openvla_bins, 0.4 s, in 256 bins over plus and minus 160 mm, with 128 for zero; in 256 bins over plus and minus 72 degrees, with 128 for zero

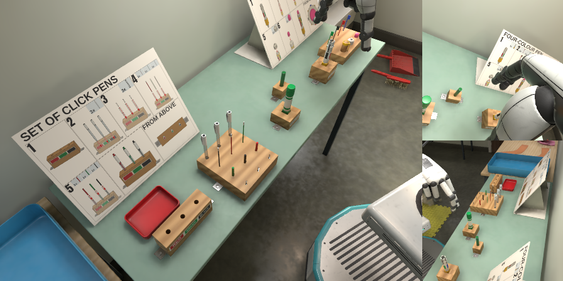R 347 -295 770, 5 62 78, -47 -67 57, 136, tips 21 -16 175, 33 148 177, 9 149 178, -15 57 96, -31 54 89. Camera 733, -5 -63 -78

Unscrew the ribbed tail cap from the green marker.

119 135 131 128 136 139 219 128 139 129 128 116 129 128 117 128 129 128 127 129 129 124
